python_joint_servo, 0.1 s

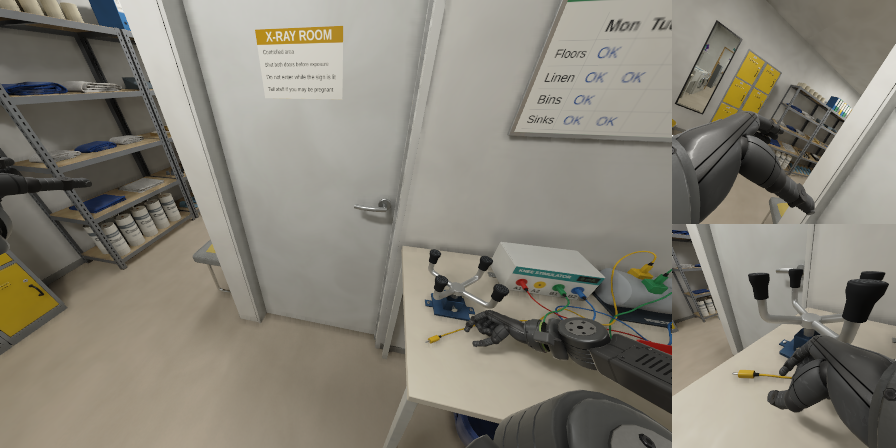R joints 98 131 -128 104 142 -33 -33, 253 -501 55, 26 59 -76, 92 -40 0, 13, tips 12 21 105, 13 58 105, 6 36 62, -8 34 55, -18 32 50. L joints 121 55 -101 125 23 -75 161, 579 174 493, 86 -48 -18, -51 -83 -23, 81, tips 13 10 103, 18 -89 104, 3 -89 105, -11 -90 102, -24 -88 86. Torso joints 773. Base. Head -28 33. Camera 131 -43 604, 74 -39 -55, -47 -88 0
right.servo_j([1.704, 2.286, -2.230, 1.817, 2.474, -0.573, -0.577])
right.gripper.move(0.013)
right.move_thumb(0.012, 0.021, 0.105)
right.move_index(0.013, 0.058, 0.105)
right.move_middle(0.006, 0.036, 0.062)
right.move_ring(-0.008, 0.034, 0.055)
right.move_little(-0.018, 0.032, 0.050)
left.servo_j([2.106, 0.954, -1.760, 2.175, 0.410, -1.314, 2.809])
left.gripper.move(0.081)
left.move_thumb(0.013, 0.010, 0.103)
left.move_index(0.018, -0.089, 0.104)
left.move_middle(0.003, -0.089, 0.105)
left.move_ring(-0.011, -0.090, 0.102)
left.move_little(-0.024, -0.088, 0.086)
torso.move(0.773)
base.move(0.000, 0.000, 0.000)
head.move(-0.488, 0.575)

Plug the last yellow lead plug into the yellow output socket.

right.servo_j([1.738, 2.158, -2.297, 1.838, 2.448, -0.501, -0.548])
left.servo_j([2.107, 0.956, -1.760, 2.177, 0.410, -1.314, 2.809])
head.move(-0.485, 0.578)
